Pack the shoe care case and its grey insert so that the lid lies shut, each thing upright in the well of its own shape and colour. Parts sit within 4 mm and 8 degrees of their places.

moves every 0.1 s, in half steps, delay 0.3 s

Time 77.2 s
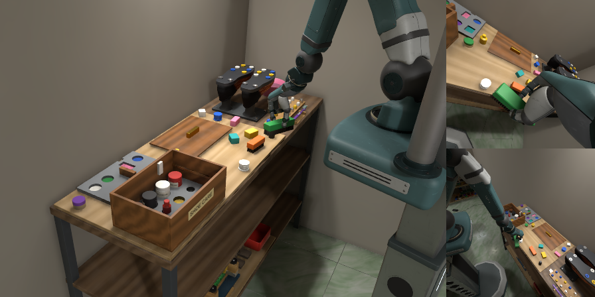C530 R554648555512598485444519581014t515527624i516567625m507544563e584508516

R611502569496536499500
R594502558498530499500
R571502541498522499500
R545500524498512499500
R523500512
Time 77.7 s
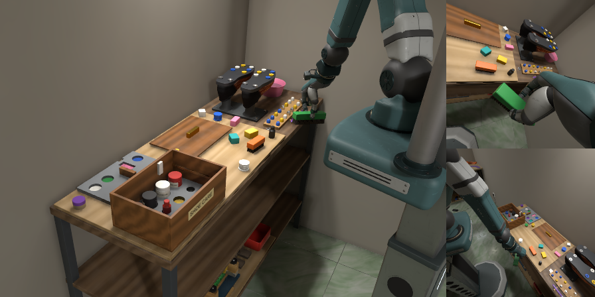C530 R581648572505597478476523594014t515527624i516567625m507545563e597509523

hold
hold
hold
hold
hold
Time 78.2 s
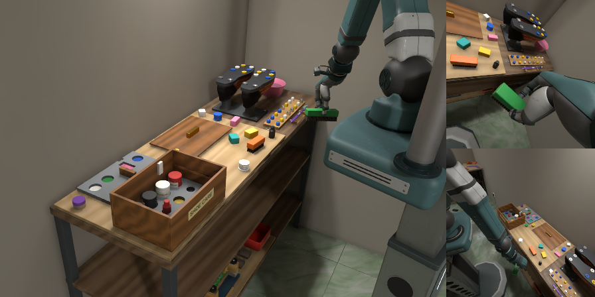C530 R591648578503597476486524596014t515527624i516567625m507545563e602510525

B500500503
B501500508
B502500515
B504500522
B504500528
R498500499 B505500534
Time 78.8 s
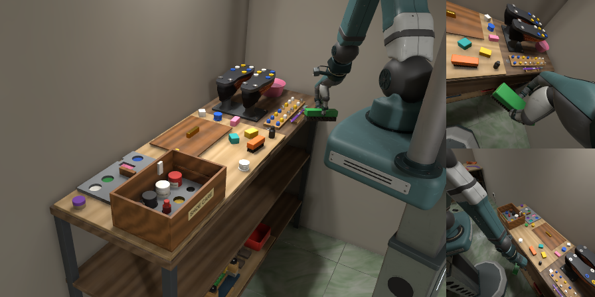C530 R589648578504597477485524596014t515527624i516567625m507545563e601510525

B506500540
B507500546
B508500551
B508500556
R500498500 B509501560
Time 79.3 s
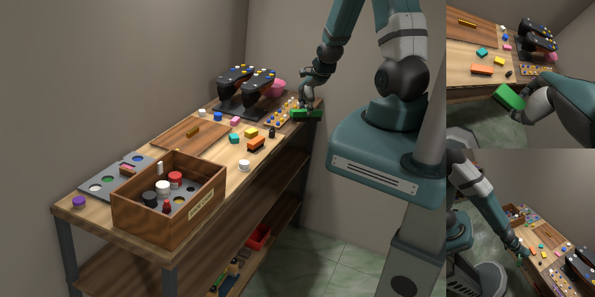C530 R575648575506597477474524594014t515527624i516567625m507545563e594510525

B509501565
B510501569
R498500499 B511501573
R498500499 B512501576
B512501580
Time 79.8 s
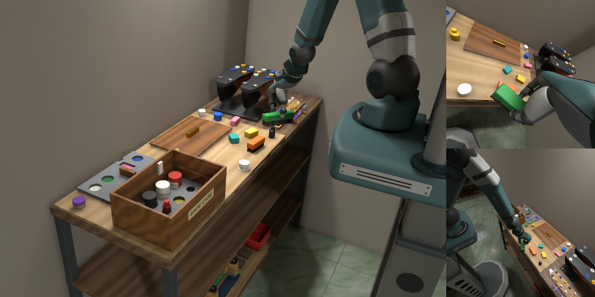C530 R552648567511597479457524587014t515527624i516567625m507545563e579510521

B512501582
B513501585
Rt502514496 B513501586
B513501588
B513501589
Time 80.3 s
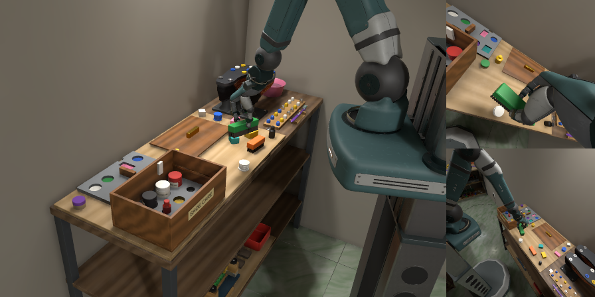C530 R519648545517597483432524569014t515527624i516567625m507545563e561510511

B513501589
B513501589
B513501588
B513501588
B513501587
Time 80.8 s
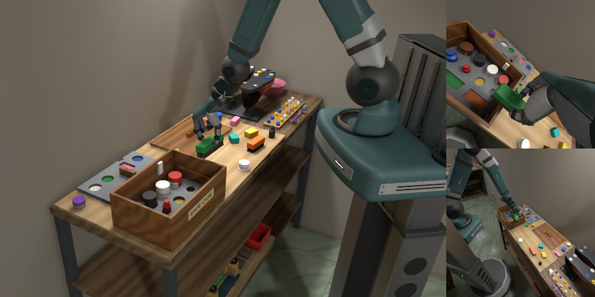C530 R494648513521597489414524544014t516528624i516567625m507545563e545510494

B513501585
B513501582
B512501579
B511501577
B511501574
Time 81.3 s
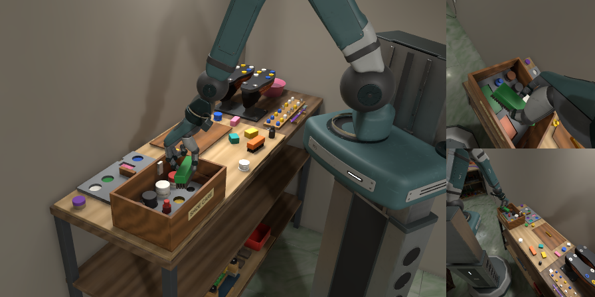C530 R481648476523597496404524515014t516528624i516567625m507545563e535510473

B510501569
B510501564
B509501560
B508501555
B507501550
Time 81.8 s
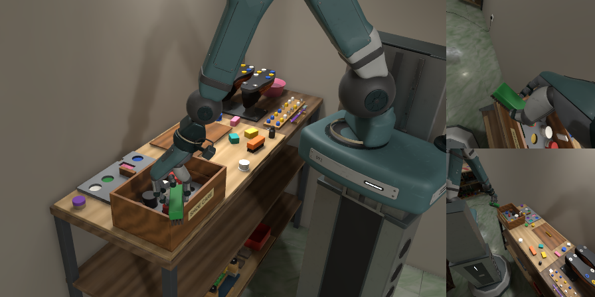C530 R479648442524597503403524489014t516528624i516567625m507545563e532510453

B507501545
B506501539
R500500500 B505501533
B504501527
B503501522
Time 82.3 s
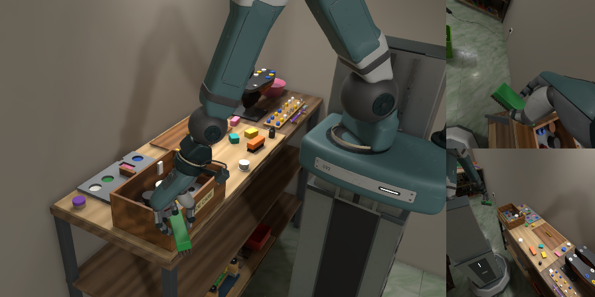C530 R483648419523597507407524471014t516528624i516567625m507545563e533510439

B502501515
R499500502 B501501509
B503501503
B513501501
B529500499
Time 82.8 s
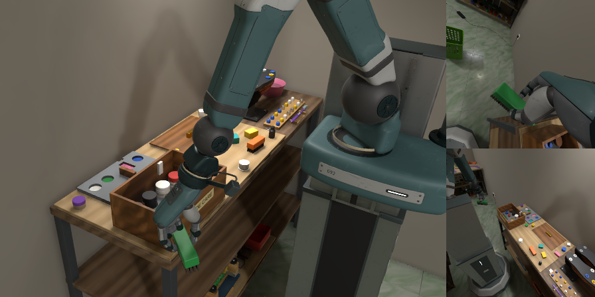C530 R486648409522597509410524464014t516528624i516567625m507545563e534510433

B544500496
B552500494
B553500496
B547500496
B535500497
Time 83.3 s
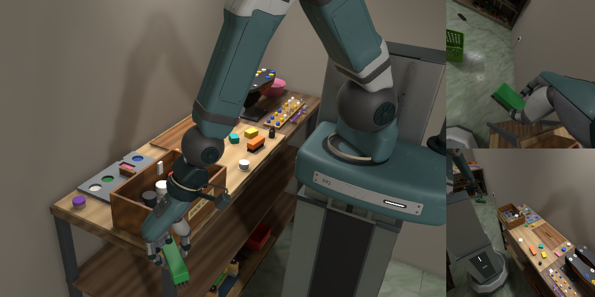C530 R480648397522597509410524463014t516528624i516567625m507545563e530510423

B519500497
B505500494
R504496505 B499500488
B499500479
R498500499 B500500468
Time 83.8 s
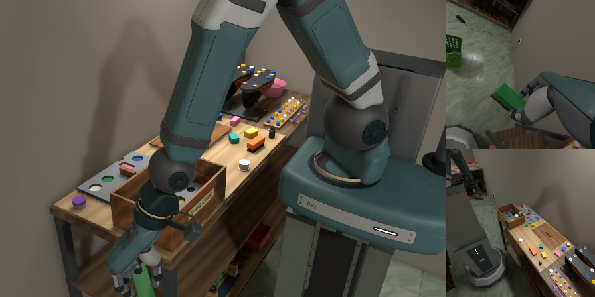C530 R471648381522597509410524464014t516528624i516567625m507545563e519510405

B500500457
B500500448
B500500439
R500500500500502500500 B500500432
B500500425
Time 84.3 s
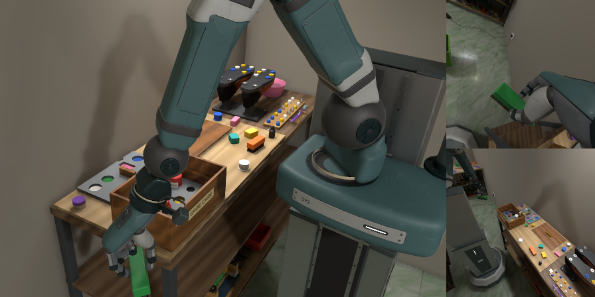C530 R466648393523597507406524474014t516528624i516567625m507545563e517510410

B501500421
B501500418
B500500417
B500500418
R500498503 B500500420
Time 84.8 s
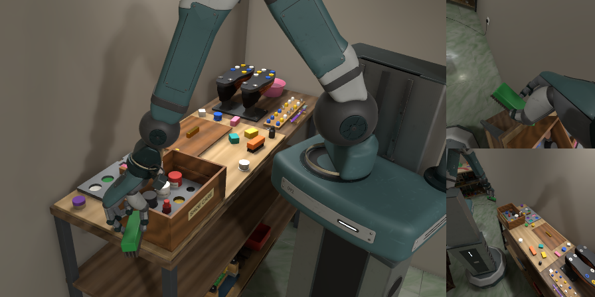C530 R458648422524597500403524500014t516528624i516567625m507545563e512510424

B501500423
B501500428
B501500434
R500500500 B500500442
B500500451
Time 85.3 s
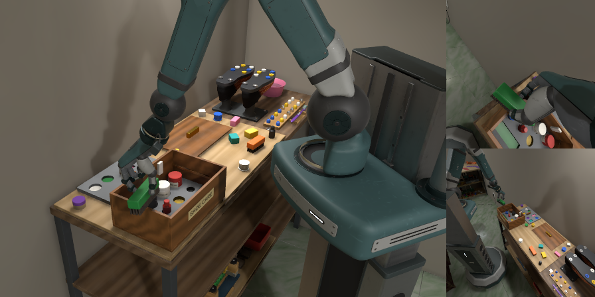C530 R459648455523597493407524528014t516528624i516567625m507545563e512510442

R501500498 B500500461
B500500472
B500500483
R498498499
hold
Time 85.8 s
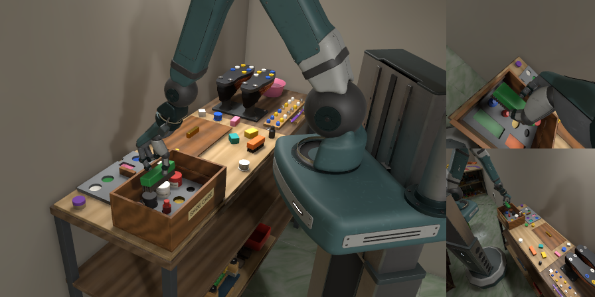C530 R465648475521597489414524544014t516528624i516567625m507545563e514510454

hold
hold
R503500500500500500500
R516504492
R530514483
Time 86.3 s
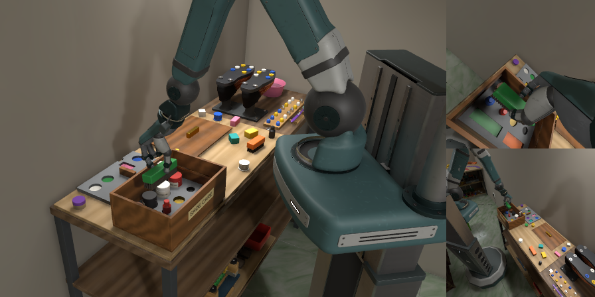C530 R465648477521597489414524546014t516528624i516567625m507545563e514510455

R540540477
R540564477
R530580483
R520582490
R512578494
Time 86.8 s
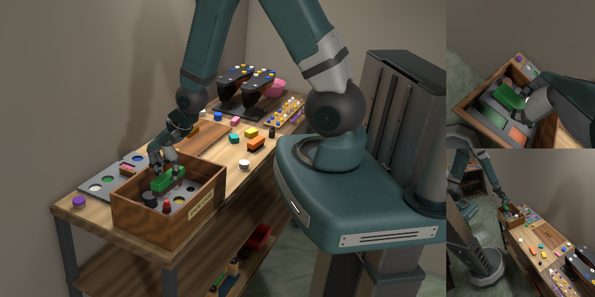C530 R472653474521597489414524546014t516528624i516567625m507545563e513511456

R507568498
R501550498
R501532498
R500516500
hold
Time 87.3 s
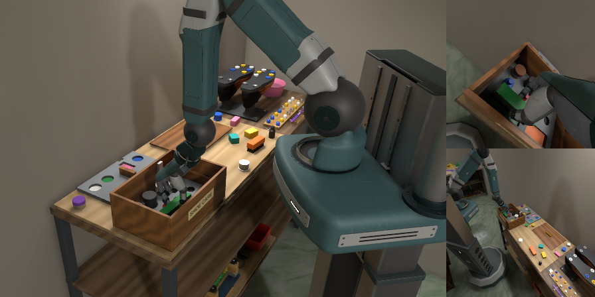C530 R476672472521597489414524546013t516528624i516567625m507545563e499526463

hold
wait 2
R500502500
R502506501500498497500
R502508501
R500508500500500497500
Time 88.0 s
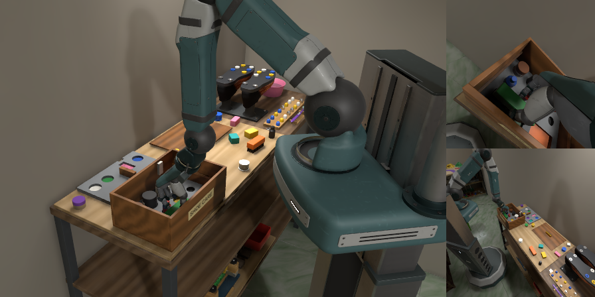C530 R476676471521597489414524546013t516528624i516567625m507545563e496530465

R500506500
R500508500
R500510500500500500500
R500510500
R500508500
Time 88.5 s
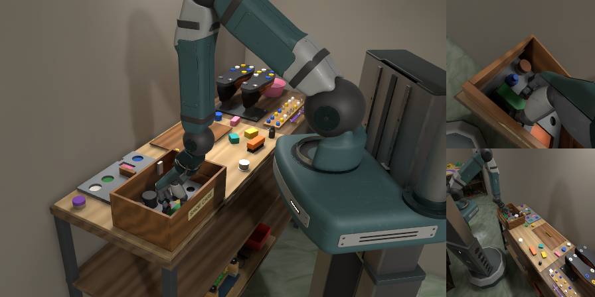C530 R476678472523597488414525545013t516528624i516567625m507545563e495532466

hold
hold
R500500500
hold
Rt500507499i500493499
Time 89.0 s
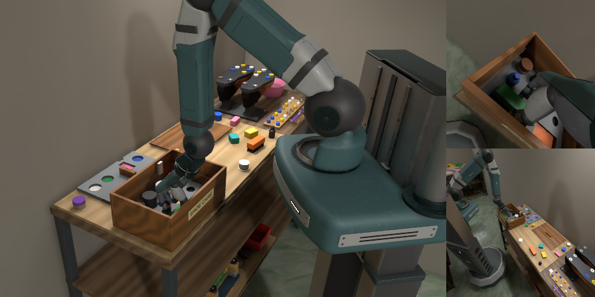C530 R476680472523597488415526545014t516528624i516567625m507545563e494534466

R500498500t500499500i500499500
R500496500t500498500i500502500
R500496500t500498500
R500486500
R500468500
R502446504
R507432510502502501500t500498500m500499503
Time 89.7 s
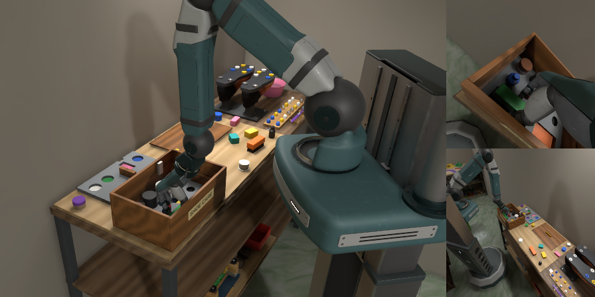C530 R476680472523597488414525545017t516525624i516569625m507545563e494533466

R515428526504502501500i500501500m500500506
R528434546507504500500t500497500m500498507
R537448568509506502500i500502500m500500506
R547462583512508501500m500500505
R553476595514508501500
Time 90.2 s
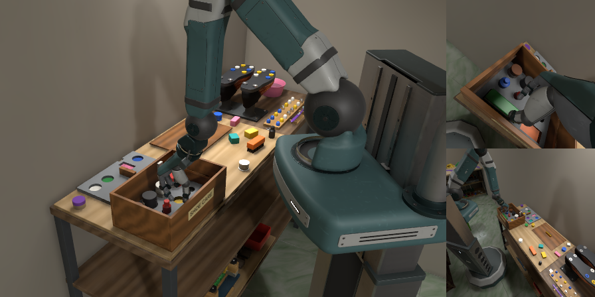C530 R477666474522597490415524546018t516524624i516570625m507544566e504521463

R559486602517508500500m500500503
R561494609518506499500
R563498613519506494500i499500500
R564500614519504494500
R564500614520504493500
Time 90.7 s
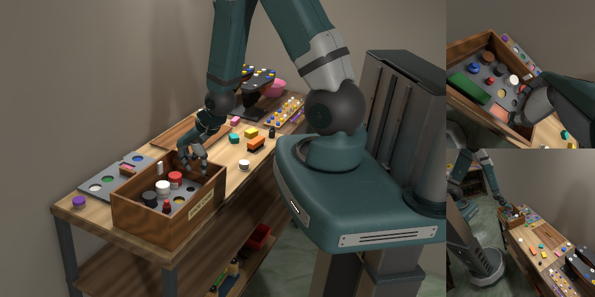C530 R489657495520598499418517554021t515522624i516572625m507544573e518514469

R566502612520502493500
R564502614520500490500
R564502614520500490500
R566502612520498487500
R564502611520496487500
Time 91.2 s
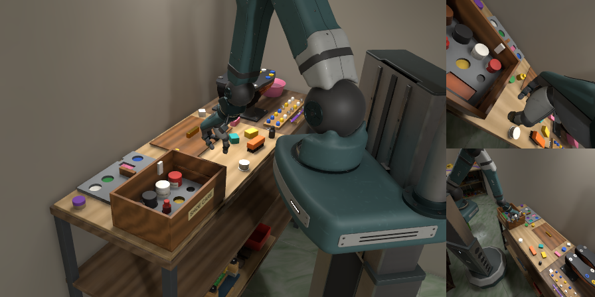C530 R504656524525596514421512560021t515522624i515572625m507543574e528517481

R563504613518496486500
R561508611519496484500
R562516610518494483500
R560528603518494483500
R555542594515494484500
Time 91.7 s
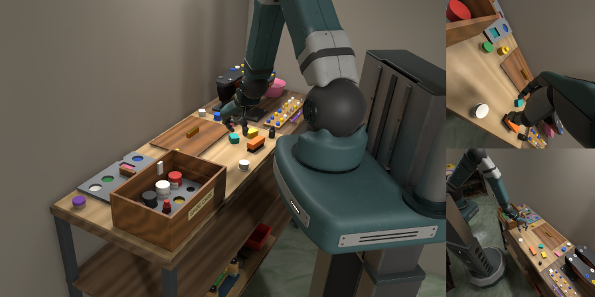C530 R518656550533590529421510561021t515522624i515572625m507543574e537523492

R541554576512494487500
R527562550509496492500
R514558528506498495500
R506546512
R502528504
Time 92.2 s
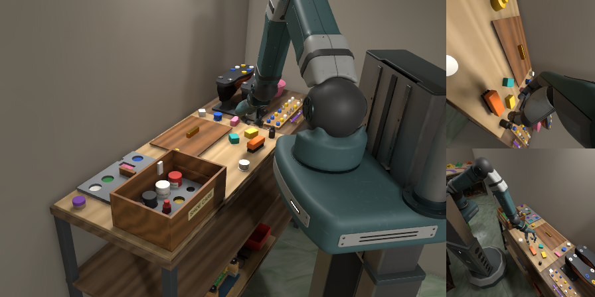C530 R534664579544579543420513558021t515522624i515572625m507543574e543537505

hold
hold
hold
hold
hold
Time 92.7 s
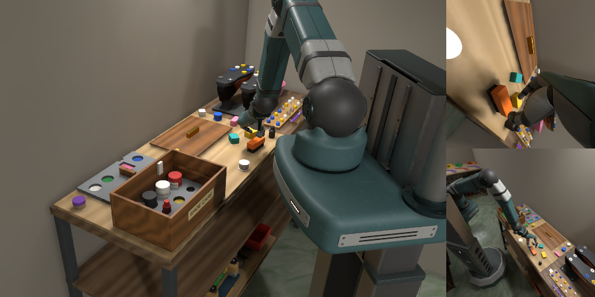C530 R536674583546577545419514558021t516522624i515572625m507543574e543547510

R500512500t499496500i500504500
R500526500
R500534500t500496500
R500534500499502502500
R501530498
R501522498
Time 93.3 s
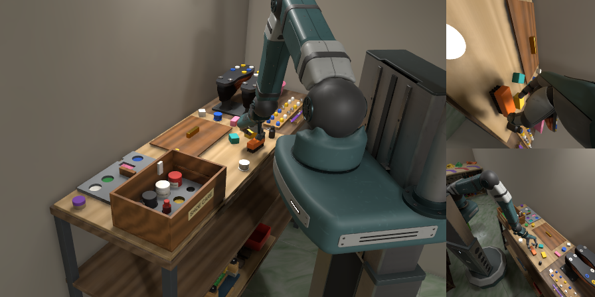C530 R536676583545577546419514558025t515519624i515575625m507543574e543549511

R501512498
R500504500
hold
hold
hold
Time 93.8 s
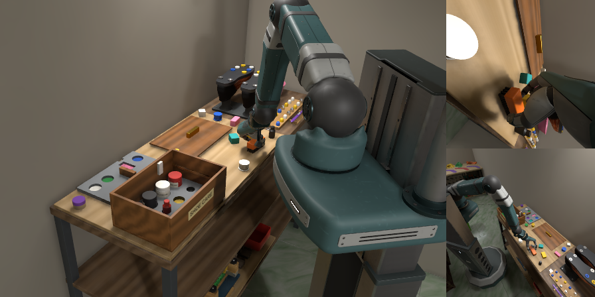C530 R536683583545577545420513558027t515518624i515576625m507543574e543554513

Rt500506500i500496500
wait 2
Rt500504500i500496500
Rt500503500
Rt500503500i500496500
Rt500503500i500496500
Rt500504500
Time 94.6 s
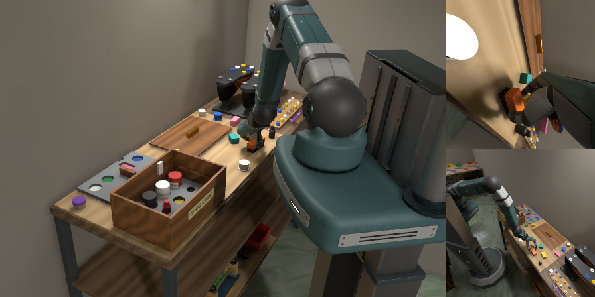C530 R536683583545577545420513558019t515524624i515572625m507543574e543554513

Rt500502500i501498500
Rt500508498i501493498m500500498
Rt501513496i502487496m500500497
Rt501514496i502486496m500500497
R500500500495504504500t501515496i502486496m500500497
R500500503486514509500m500500497
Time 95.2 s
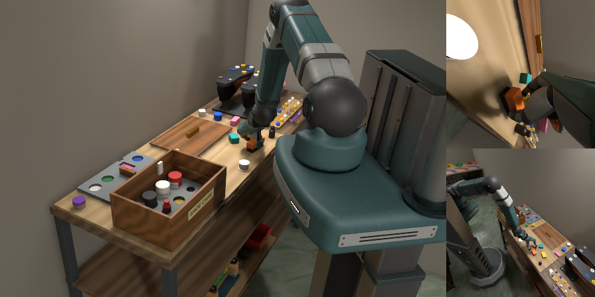C530 R536683583545577545420513558014t515527624i515568625m507543574e543554513

R501498506478524519500m500500497
R502498507475534524500m500500497
R503498510473544530500
R506498509472554534500t503515496m500500497
R507498508475562536500
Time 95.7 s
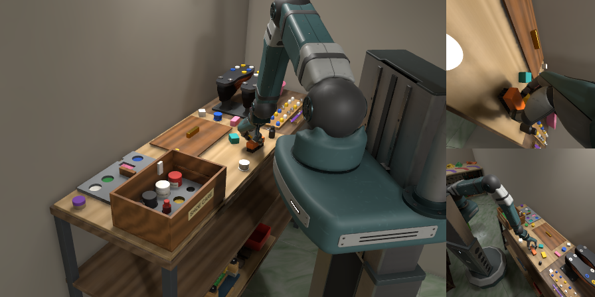C530 R536683583543585531426513566013t514527624i516567625m507544569e543554513

R508500506479566537500t504515496m500500497
R508500506485564534500
R508500503490558530500
R506488502494542521500i501487497m500501498
R503468500497520510500
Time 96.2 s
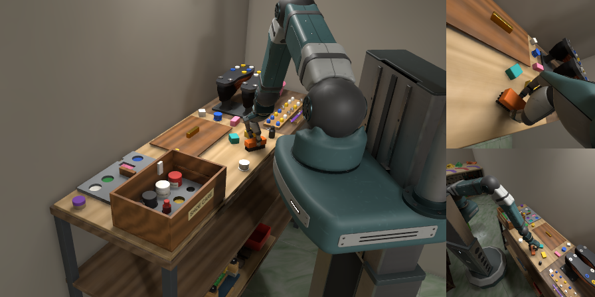C530 R537683584519598494464513593013t514527624i516567625m507544565e546554513

R496438492
R490412480500496500500
R479398462500490497500
R466398442498486496500
R453412422496482495500
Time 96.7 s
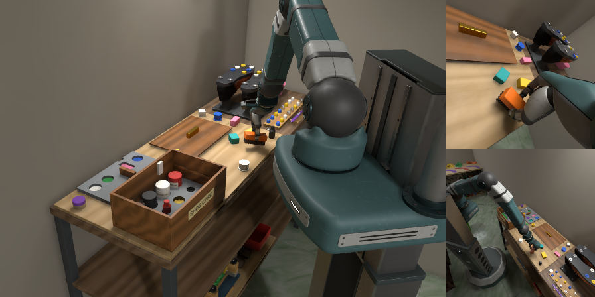C530 R537677583504599487486513598013t516528624i515568625m507545563e548549511

R446432409496476495500
R440452397495472494500
R435468391495470494500
R433480387498468493500
R431490385498466493500t500513496i502485496
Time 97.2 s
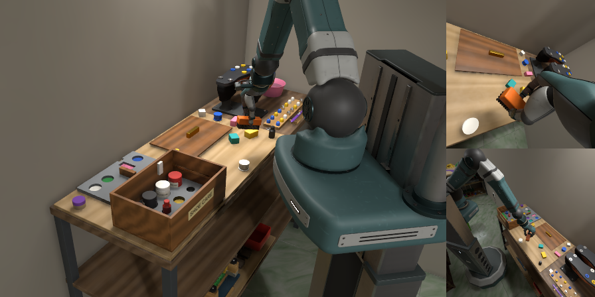C530 R527652564510599487471515595013t517528624i515568625m507545563e544526497

R431496385498464493500
R430500384496462492500
R430500384498460493500
R430502384498458493500
R431508385498458493500
